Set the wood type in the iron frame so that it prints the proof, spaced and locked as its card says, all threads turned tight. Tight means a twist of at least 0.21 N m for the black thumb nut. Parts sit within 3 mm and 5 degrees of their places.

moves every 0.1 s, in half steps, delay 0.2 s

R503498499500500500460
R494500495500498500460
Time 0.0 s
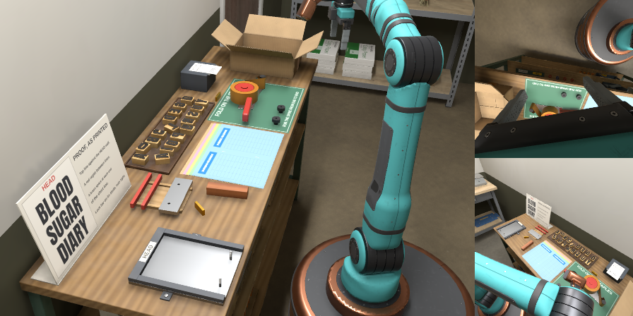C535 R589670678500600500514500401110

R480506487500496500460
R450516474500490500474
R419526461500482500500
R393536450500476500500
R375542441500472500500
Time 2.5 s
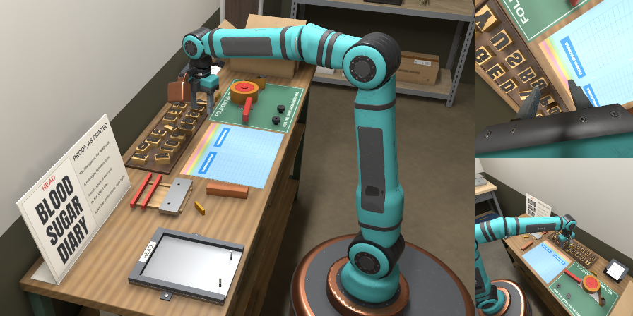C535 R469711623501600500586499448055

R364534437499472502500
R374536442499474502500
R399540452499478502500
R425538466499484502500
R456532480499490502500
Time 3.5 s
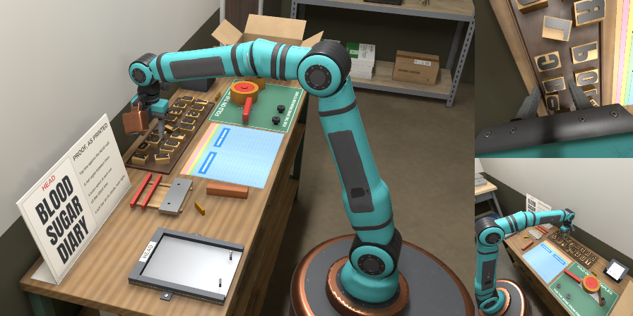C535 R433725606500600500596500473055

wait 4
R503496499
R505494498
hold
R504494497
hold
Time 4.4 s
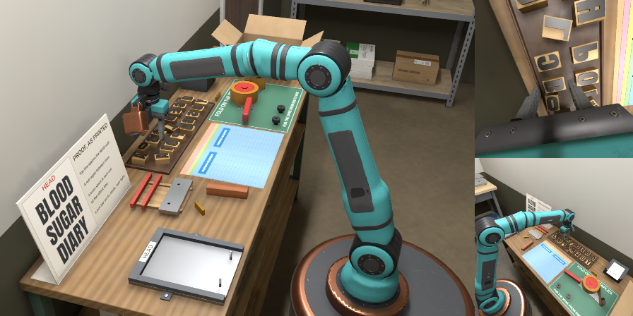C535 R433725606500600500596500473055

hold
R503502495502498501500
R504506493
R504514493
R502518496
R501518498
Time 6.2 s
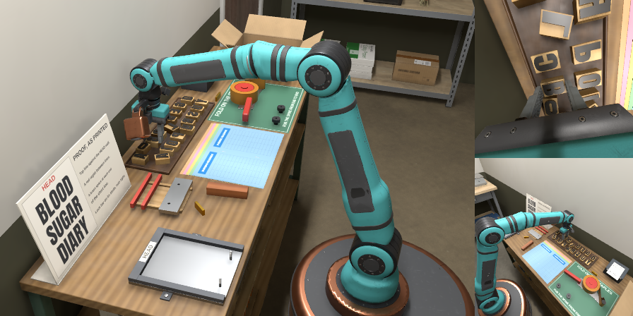C535 R433728606500600500596500473044

R512426450
R522436408
R531452374
R536472350
R538482342
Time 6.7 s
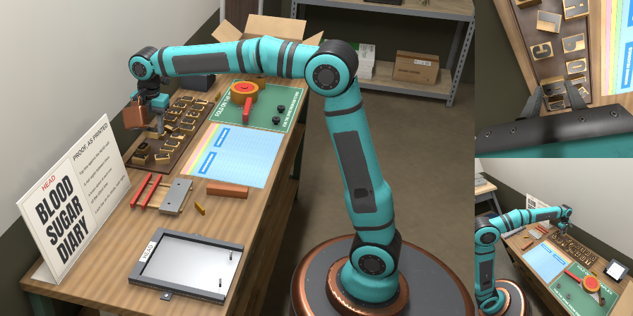C535 R434716599500600501596500473044

R539490340
R539492340
R539494340
R539496340
R539498340
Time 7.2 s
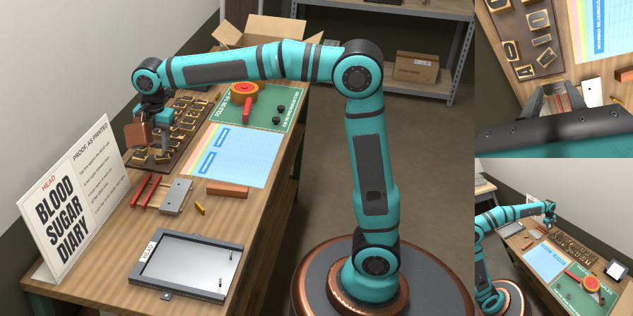C535 R443712563500600501596500473044

R540500339
R537500339
R537502339
R537504339497498501500
R538508342
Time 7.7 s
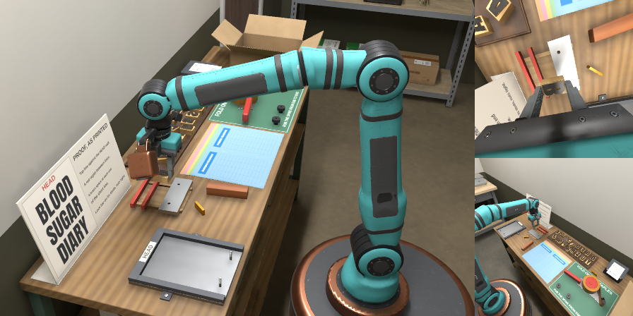C535 R450712533500600501596500473044

R536514350
R534522364
R524532396498500499500
R517536428
R508530462
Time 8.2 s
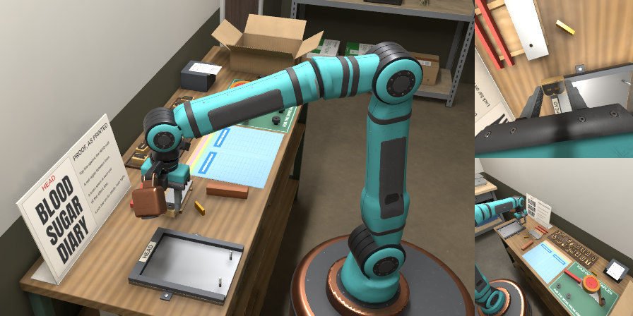C535 R458714501500600501597501474044

R506520485
hold
R502502501
hold
hold
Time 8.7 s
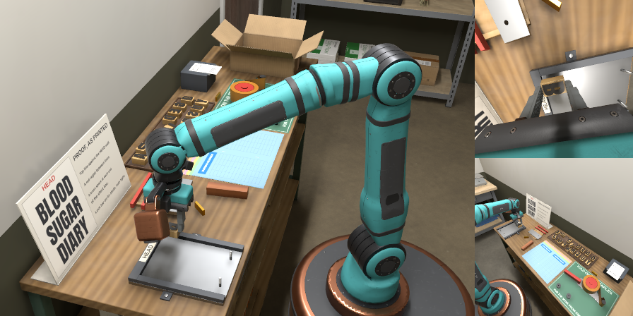C535 R460720491500600500597500474044

hold
hold
R501498503
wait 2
R498500499
R496506498
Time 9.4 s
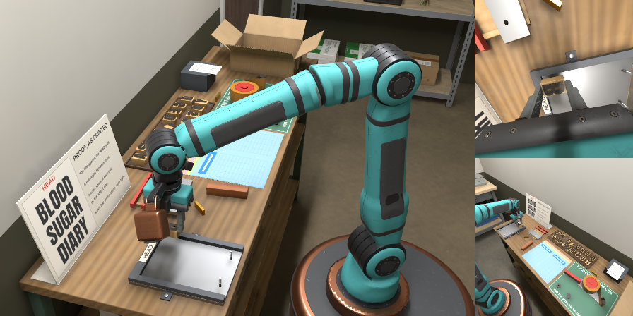C535 R460721491500600500597500474044

R496518498500502500500
R498530499
R502534501
R502530501
R503520504
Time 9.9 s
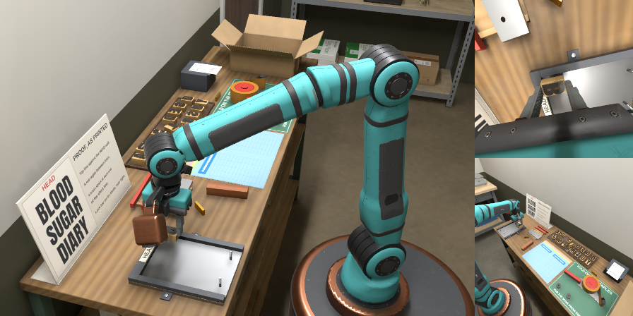C535 R459724491500600500596500473044

R504512506
hold
hold
R504500502500500500500
hold
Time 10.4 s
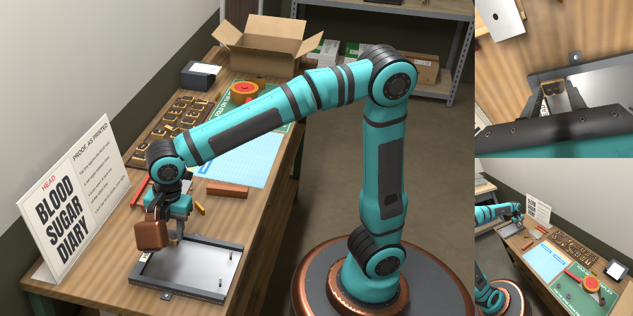C535 R460728491500600500596500473044

hold
R502500501500500500510
R501500503500500500504
R501498503
R502492501
R504486500
R504474500
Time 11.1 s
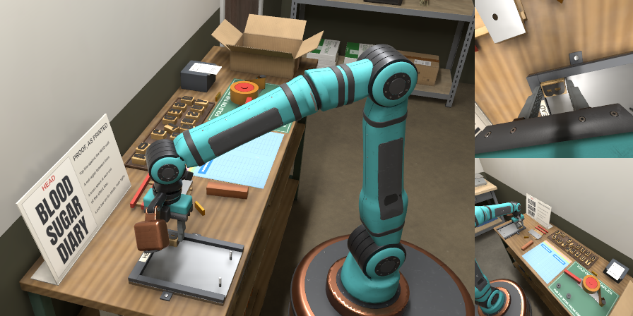C535 R460728492500600500596500473048

R502464505
R499452529500502500500
R495448558500506500507
R491454601500510500500
R487466635500512500500
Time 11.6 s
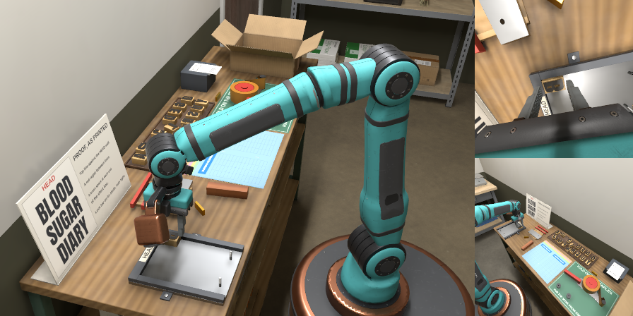C535 R460723493500600500596500473048

R484478658500514500500
R485486665500514500500
R486490668502514501500
R486494668503514499500
R486496668503514499500
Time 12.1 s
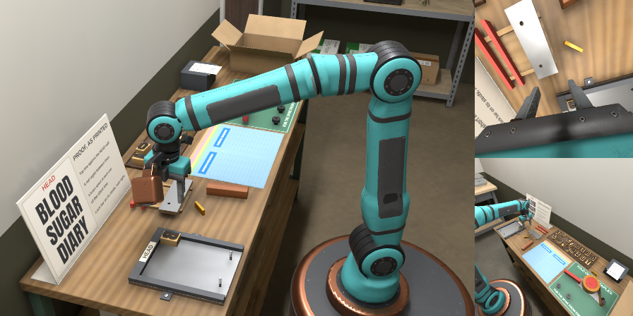C535 R457716519500600499594500465055

R484498667503516499500
R484498667502516501500
R484498667502516501500
R486498668502514501500
R484500667503514499500
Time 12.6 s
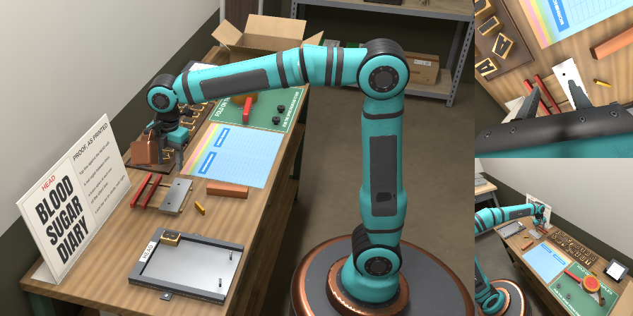C535 R452716558500600499589500454055

R486500668503514499500
R484504667503514499500
R484504667503514499500
R485508665503516499500
R485514656502514501500
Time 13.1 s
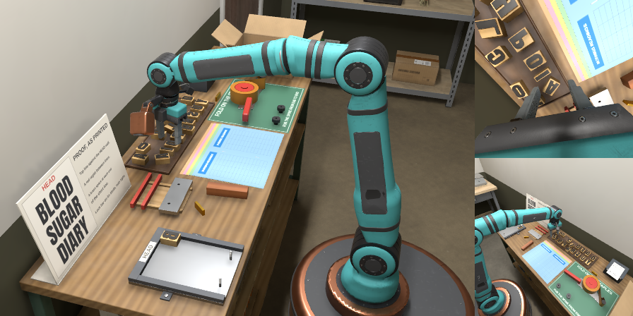C535 R449716590500600499584499446055

R488522642502514501500
R491530610
R494534578503506499500
R497528541
R500516518
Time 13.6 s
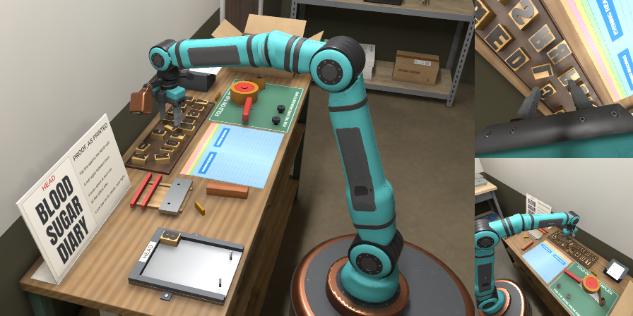C535 R445720622500600499578499438055

R500508504
hold
hold
hold
hold
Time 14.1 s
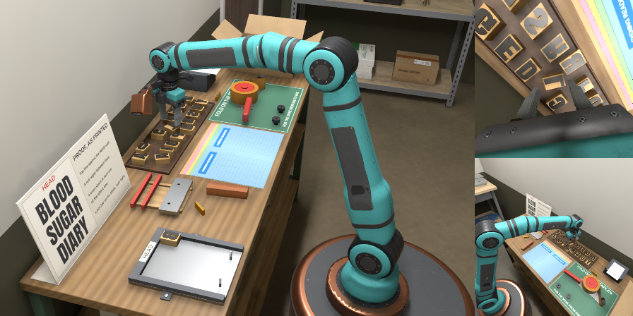C535 R445724627500600500578500437055

hold
hold
R505496496
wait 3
R501498498
hold
R501498498
R502504496502498501500
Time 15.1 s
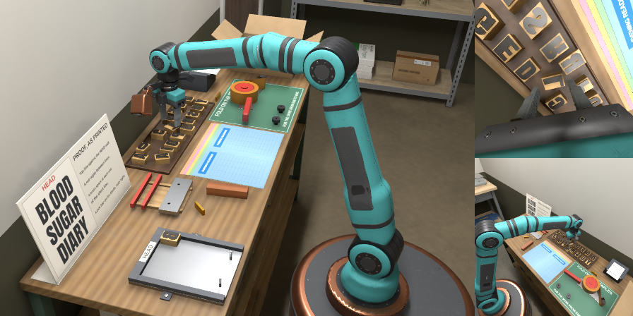C535 R445724627500600500578500437055

R502514496502496501500
R502520496500494500500
R504524497
R503520499
R503514499
hold
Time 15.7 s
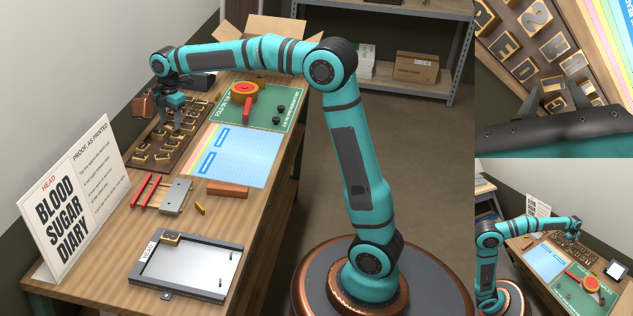C535 R445727627500600500579500439055

R501500498500500500478
hold
hold
hold
hold
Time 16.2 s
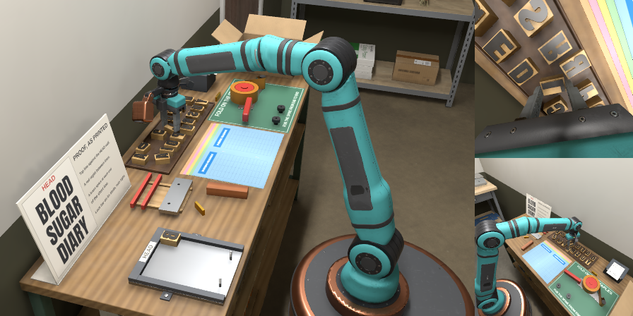C535 R445730627501600500579499439044

R503488499
R503478499
R503460499
R503446495
R504434475
R505428446502496501500
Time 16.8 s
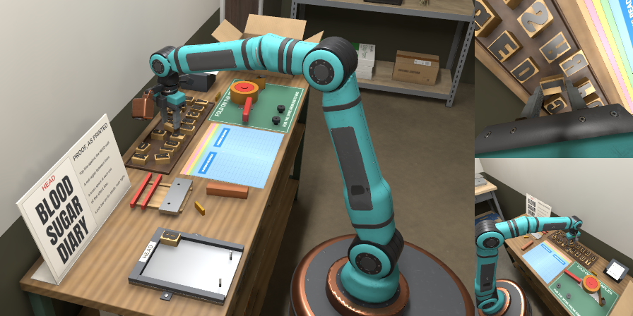C535 R445726627501600500579499439044

R508436405502492501500
R513452370500490500500
R515470348500490500500
R514482341497488501500
R513488338499488502500
